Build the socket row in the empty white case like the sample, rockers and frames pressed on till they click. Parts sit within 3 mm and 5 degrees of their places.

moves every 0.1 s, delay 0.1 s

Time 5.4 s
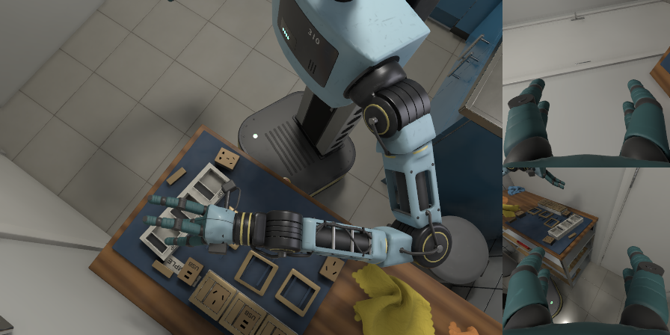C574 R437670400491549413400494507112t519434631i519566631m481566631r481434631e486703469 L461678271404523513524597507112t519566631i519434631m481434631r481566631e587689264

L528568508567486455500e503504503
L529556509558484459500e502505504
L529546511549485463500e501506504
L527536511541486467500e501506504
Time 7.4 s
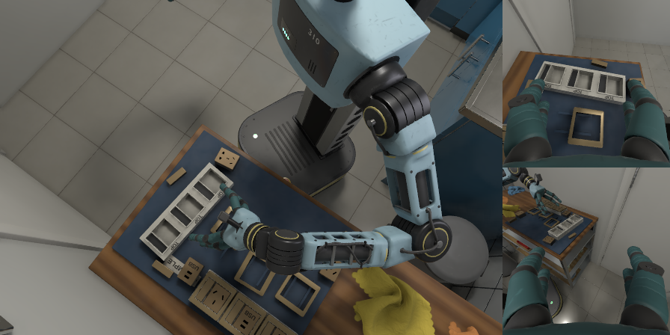C574 R437670400491549413400494507112t519434631i519566631m481566631r481434631e486703469 L479709279435564540550497586112t519566631i519434631m481434631r481566631e589692266

L494501489t500488500i500512500m500512500r500488500
L486503477499501499500
L476508462498501497500t500489500i500511500m500511500r500489500
L469513452496502496500t500489499i500510499m500510499r500490499
L466519447494502495500t500489500i500511500m500511500r500489500
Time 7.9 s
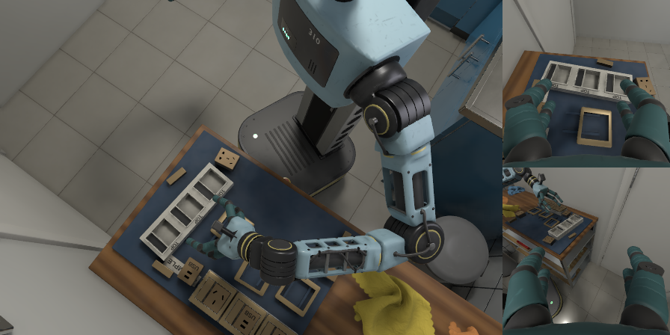C574 R437670400491549413400494508112t519434631i519566631m481566631r481434631e486703469 L474711271436566540551497586091t519553631i519446631m481446631r481554631e579694265

L466524447493502494500t500499500i500501500m500501500r500499500
L471527455494501494500t500488500i500519500m500519500r500481500
L477527466495501495500t500497500i500504500m500504500r500496500
L486522479496500497500
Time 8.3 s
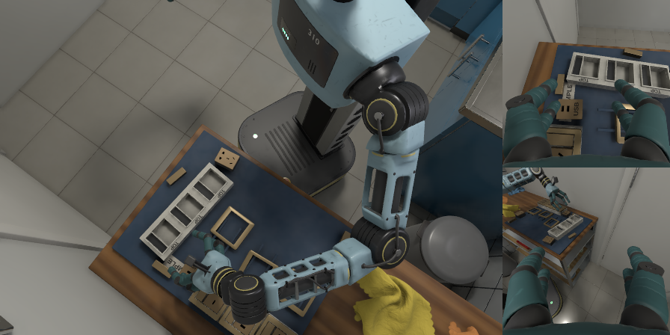C574 R437670400491549413400494508112t519434631i519566631m481566631r481434631e486703469 L463719254442572538553498584069t519543631i519458632m481458632r481542632e562693264

L493516489i500497499m500497499r500503499
L498510495
hold
hold
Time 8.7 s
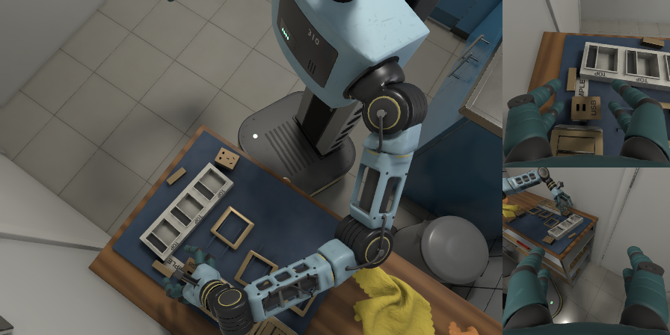C574 R437670400491549413400494508112t519434631i519566631m481566631r481434631e486703469 L460725250443574536554499584069t519543631i519457631m481457631r481543631e559694264

hold
hold
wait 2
L502504501
L502509502
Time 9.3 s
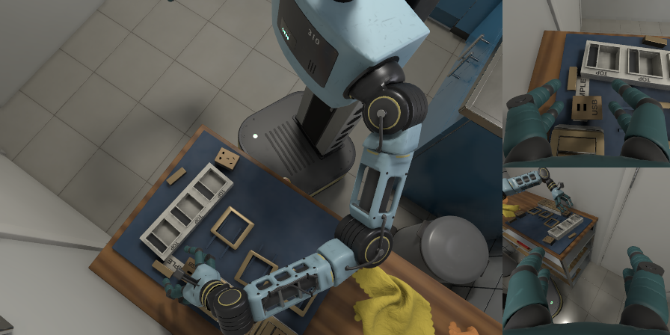C574 R437670400491549413400494507112t519434631i519566631m481566631r481434631e486703469 L460725250443574536553500585070t519543631i519457631m481457631r481543631e559694264

L502514502
L501516501
L501515500
L501513500
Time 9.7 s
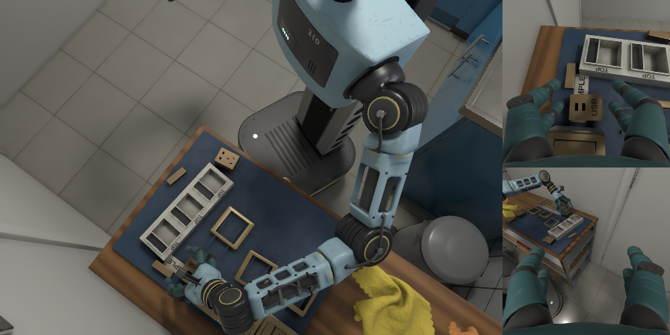C574 R437670400491549413400494507112t519434631i519566631m481566631r481434631e486703469 L460730250443574536553500585070t519543631i519457631m481457631r481543631e559695265

L501509500
hold
L501502501
hold
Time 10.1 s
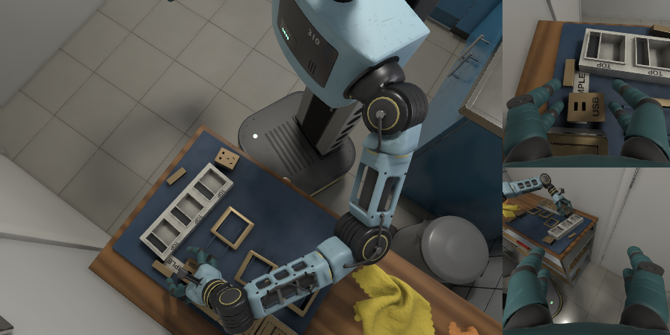C574 R437670400491549413400494507112t519434631i519566631m481566631r481434631e486703469 L460733250443574536553500585070t519543631i519457631m481457631r481543631e559696266

hold
hold
Lm500509500r500493500
Lm500517501r500482501
Lr500484501
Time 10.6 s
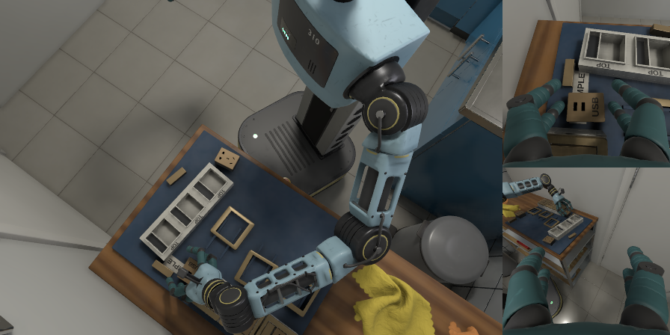C574 R437670400491549413400494507112t519434631i519566631m481566631r481434631e486703469 L460733250443574536553500585070t519543631i519457631m481464631r481537631e559696266

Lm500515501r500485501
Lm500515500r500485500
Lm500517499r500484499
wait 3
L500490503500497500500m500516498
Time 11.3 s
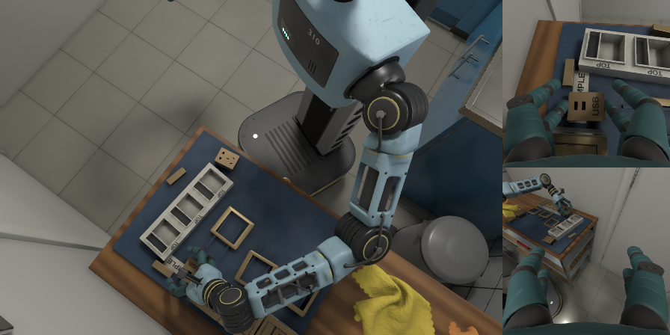C574 R437670400491549413400494507112t519434631i519566631m481566631r481434631e486703469 L460733250443574536553500585070t519543631i519457631m481467634r481534633e559696266

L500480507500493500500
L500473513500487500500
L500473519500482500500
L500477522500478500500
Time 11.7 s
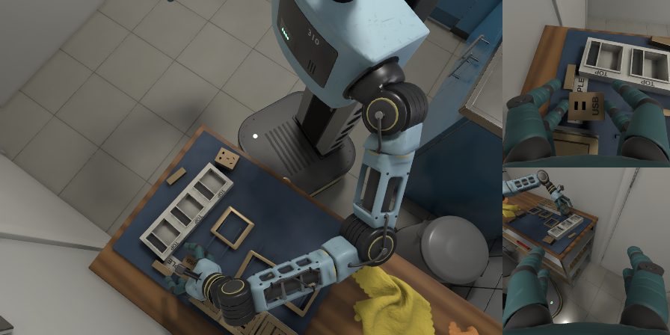C574 R437670400491549413400494507112t519434631i519566631m481566631r481434631e486703469 L460726253440575528542500591070t519543631i519457631m481467634r481534634e564696265

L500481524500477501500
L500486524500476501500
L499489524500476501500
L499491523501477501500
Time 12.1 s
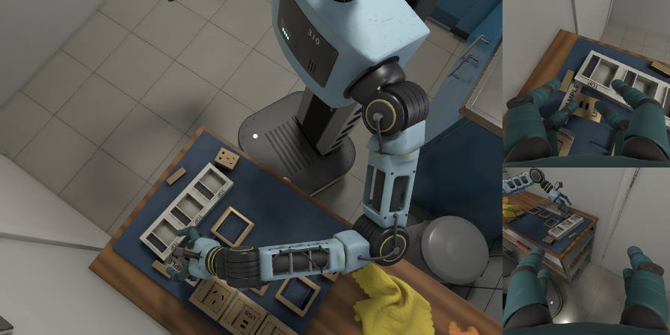C574 R437670400491549413400494507112t519434631i519566631m481566631r481434631e486703469 L460721261434575510516501599070t519543631i519457631m481481632r481519632e570697266

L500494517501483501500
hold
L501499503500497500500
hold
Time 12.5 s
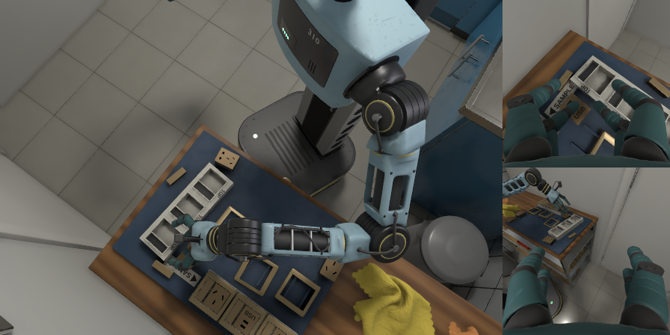C574 R437670400491549413400494507112t519434631i519566631m481566631r481434631e486703469 L459719265433574501501500600070t519543631i519457631m481482632r481519632e570698267

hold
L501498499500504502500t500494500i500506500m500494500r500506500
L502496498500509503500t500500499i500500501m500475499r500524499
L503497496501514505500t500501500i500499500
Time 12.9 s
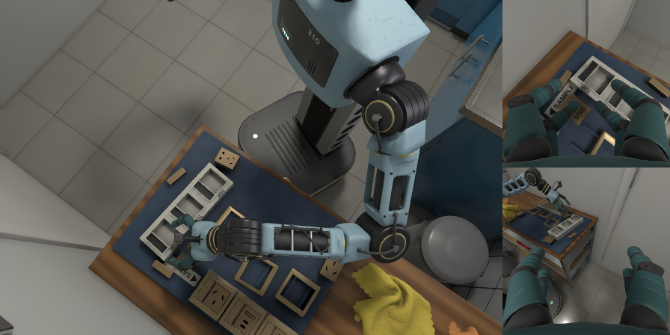C574 R437670400491548413400494507112t519434631i519566631m481566631r481434631e486703469 L459719264432573503505500600064t519540631i519460631m481476632r481525632e571698266

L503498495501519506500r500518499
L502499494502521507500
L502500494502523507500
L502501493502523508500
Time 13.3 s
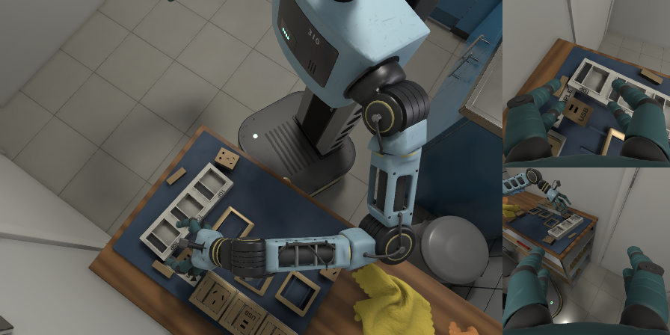C574 R437670400491548413400494507112t519434631i519566631m481566631r481434631e486703469 L460719263430568520528500596070t519543631i519457631m481458631r481542631e572697266

L503503493503523508500
L503505493503522507500
L502507493504522507500
L501509493503520506500
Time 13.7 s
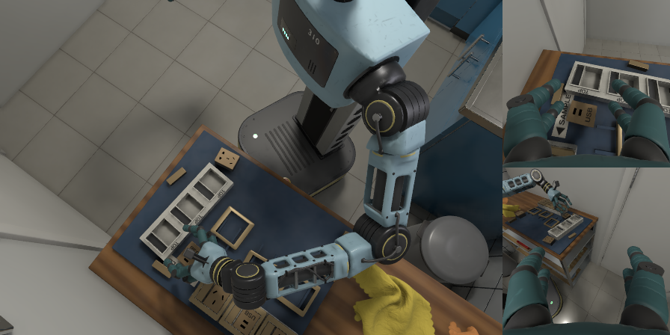C574 R437670400491549413400494508112t519434631i519566631m481566631r481434631e486703469 L461720261432561541552500586070t519543631i519457631m481458631r481543631e568697266

L501511495503517505500
L501512497502511503500
L502510499501506502500
L502507500
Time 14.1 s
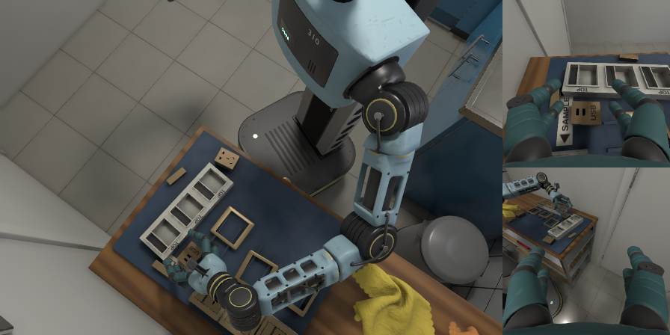C574 R437670400491549413400494508112t519434631i519566631m481566631r481434631e486703469 L461724260437557553564500577070t519543631i519457631m481458631r481543631e563698267

hold
L501501500
hold
hold
hold
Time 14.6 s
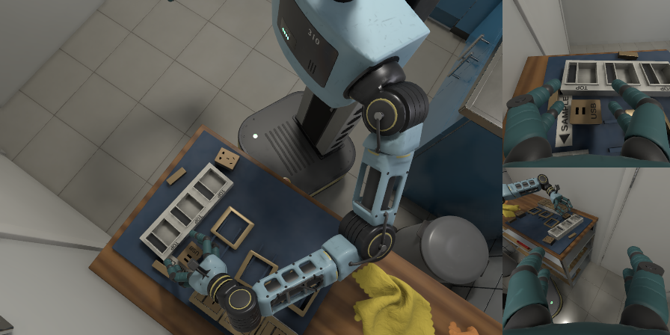C574 R437670400491549413400494507112t519434631i519566631m481566631r481434631e486703469 L461725260437557553565500576070t519543631i519457631m481458631r481543631e562698267

hold
L501507500
L501515500
L501519500
L501518500
L501513500
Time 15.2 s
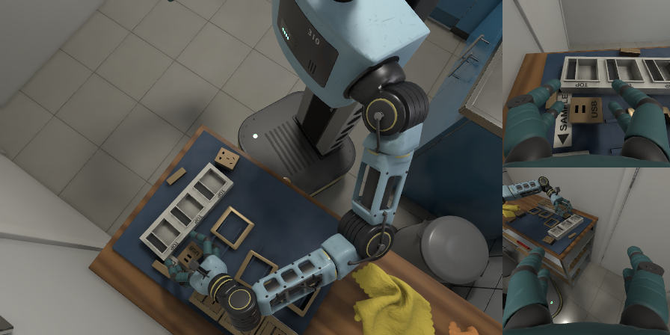C574 R437670400491549413400494507112t519434631i519566631m481566631r481434631e486703469 L461729260437557554565500576070t519543631i519457631m481458631r481543631e562700268

L501509500
hold
hold
hold
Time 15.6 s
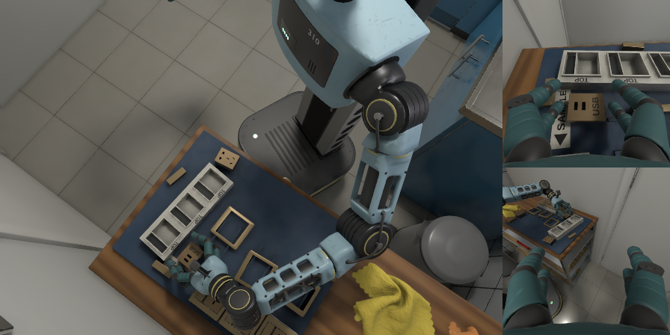C574 R437670400491549413400494507112t519434631i519566631m481566631r481434631e486703469 L461732259437557553565500576070t519543631i519457631m481458631r481543631e562700269

hold
Lm500517500r500483500
Lm500516502r500484502
Lm500515501r500485501
Lm500515501r500485501
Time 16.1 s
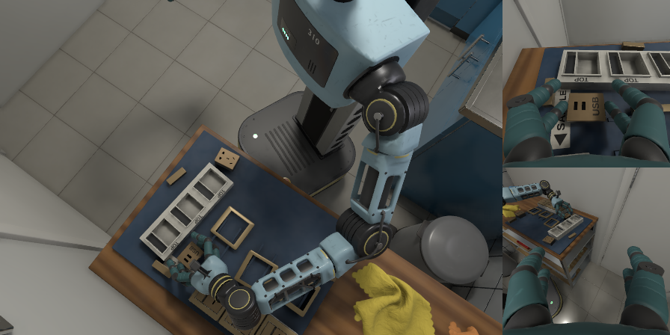C574 R437670400491549413400494507112t519434631i519566631m481566631r481434631e486703469 L461732259437557553565500576070t519543631i519457631m481466632r481534632e562700269

Lm500517499r500483499
hold
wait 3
L500488502500498500500
L500475504500496499500
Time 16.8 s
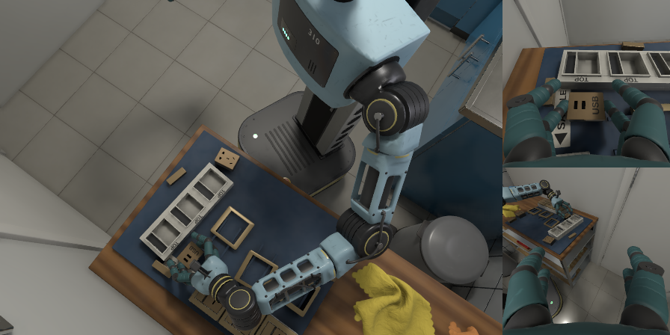C574 R437670400491549413400494507112t519434631i519566631m481566631r481434631e486703469 L461732259437557553565500576070t519543631i519457631m481466634r481534634e562700269

L500467508498490498500
L500467512497483497500
L500473516497478496500
L500479518498477496500
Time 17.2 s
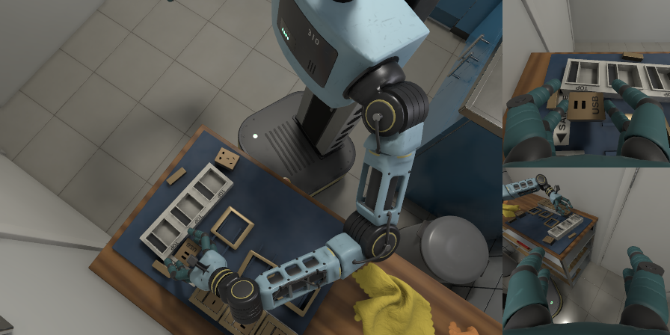C574 R437670400491549413400494507112t519434631i519566631m481566631r481434631e486703469 L460723262433560543554500584070t519543631i519457631m481466634r481534634e569698267

L499484519499476496500
L499488519499476496500
L499490518499476497500
L499492518500476497500
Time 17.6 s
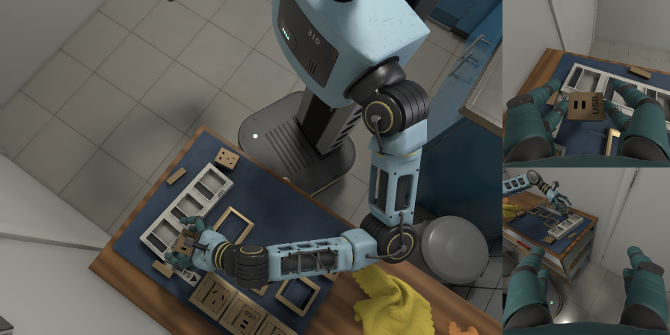C574 R437670400491549413400494507112t519434631i519566631m481566631r481434631e486703469 L460718267427565522529500596070t519543631i519457631m481466634r481534634e575697266

L500493518500476498500
L500494517500475499500
L500495517500475500500
L500497517500475501500
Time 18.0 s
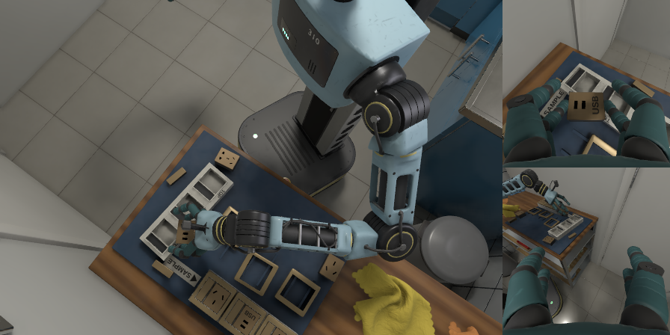C574 R437670400491549413400494507112t519434631i519566631m481566631r481434631e486703469 L459716273426567501501500600070t519543631i519457631m481466634r481534634e574701269

L500497517500475502500
L501498517500475502500e482520519
L501498517500475503500e480520521
L501499517499475504500e478520524
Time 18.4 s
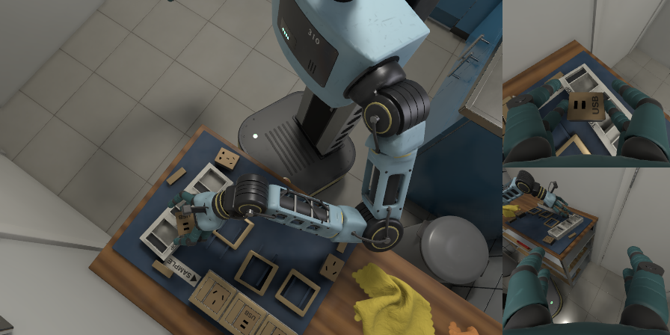C574 R437670400491549413400494507112t519434631i519566631m481566631r481434631e486703469 L459715278428566480473500596070t519543631i519457631m481466634r481534634e568708275

L501501517498475505500e478520527
L501502517497475505500e477519529
L501504517497475505500e476517530
L501505517496476505500e477515530
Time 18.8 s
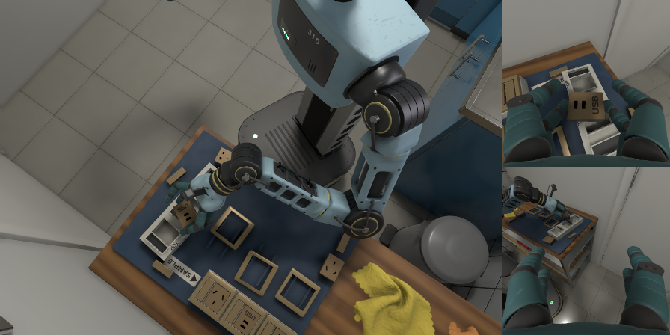C574 R437670400491549413400494508112t519434631i519566631m481566631r481434631e486703469 L459716283433562458446500584070t519543631i519457631m481466634r481534634e561714284

L502507515496479505500e480512527
L502508513496483504500e484509522
L502509509497488503500
L501508506498493502500
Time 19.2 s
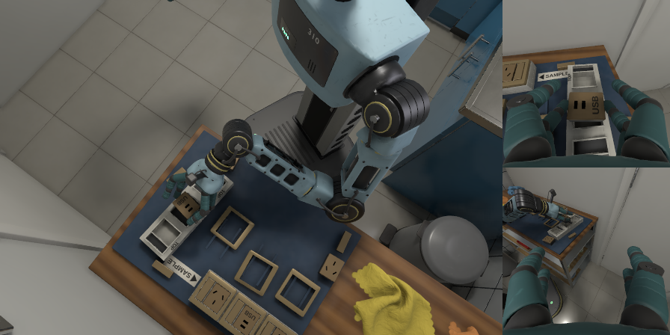C574 R437670400491549413400494508112t519434631i519566631m481566631r481434631e486703469 L460718288442556441428500570070t519543631i519457631m481466634r481534634e555718292

L501506503499496501500
hold
hold
hold
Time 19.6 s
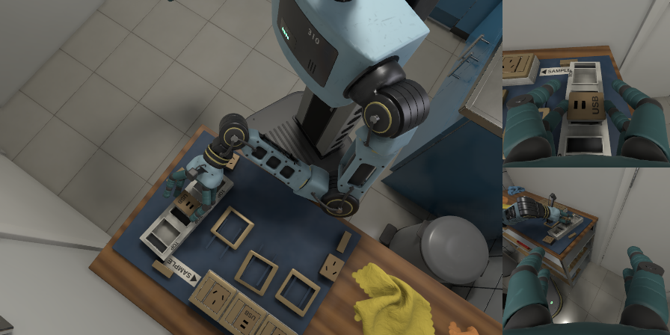C574 R437670400491548413400494507112t519434631i519566631m481566631r481434631e486703469 L460720289445555437425500566070t519543631i519457631m481466634r481534634e555718294

L501499499
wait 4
L502500499
hold
hold
hold
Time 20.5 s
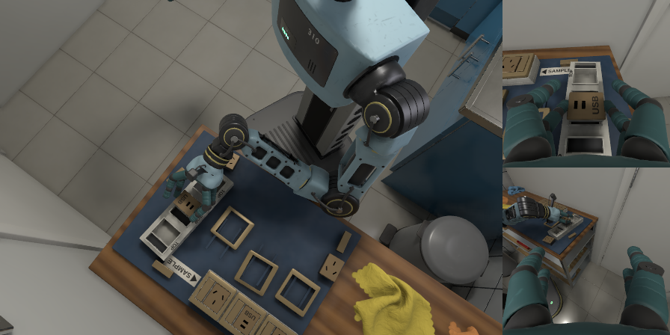C574 R437670400491548413400494507112t519434631i519566631m481566631r481434631e486703469 L460720288445555437425500566070t519543631i519457631m481466634r481534634e555718294

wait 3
L502502499502500499500
L502505498503500498500
L502508498
L502510499
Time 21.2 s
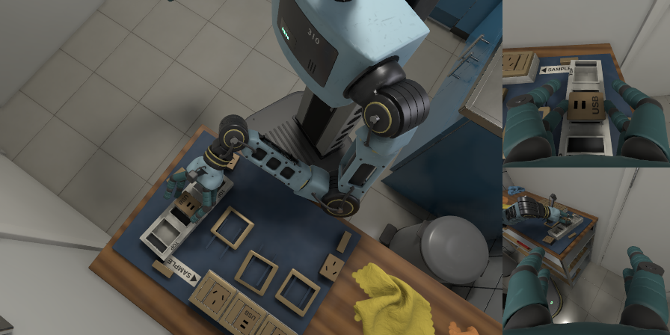C574 R437670400491548413400494507112t519434631i519566631m481566631r481434631e486703469 L460722288446557438425500566070t519543631i519457631m481466634r481534634e555718294

L502510500
L502508500
L501506500
hold
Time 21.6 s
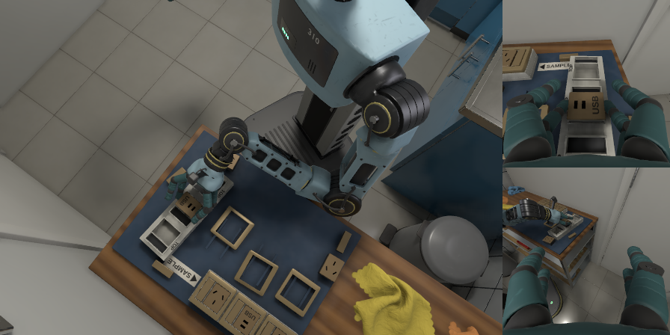C574 R437670400491548413400494507112t519434631i519566631m481566631r481434631e486703469 L460724288446557438425500566070t519543631i519457631m481466634r481534634e557719294

hold
L501502499
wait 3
Lm500486500r500515500
Lm500478498r500523498
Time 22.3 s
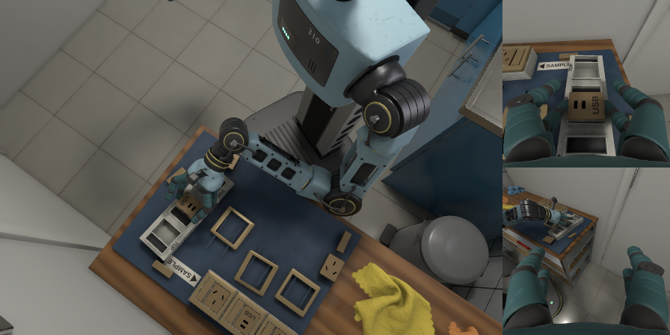C574 R437670400491548413400494507112t519434631i519566631m481566631r481434631e486703469 L460725288446557438425500566070t519543631i519457631m481466634r481535634e557719294

Lm500476497r500524497
Lm500488497r500512497
Lm500502499r500498499
Lm500508500r500492500
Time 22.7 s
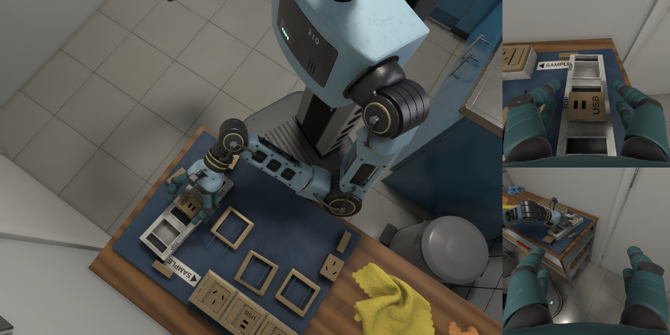C574 R437670400491548413400494508112t519434631i519566631m481566631r481434631e486703469 L460725288446558438425500566070t519543631i519457631m481447632r481554632e557719294

Lm500507500r500492500
Lr500495499
Lm500502499r500497499
hold
hold
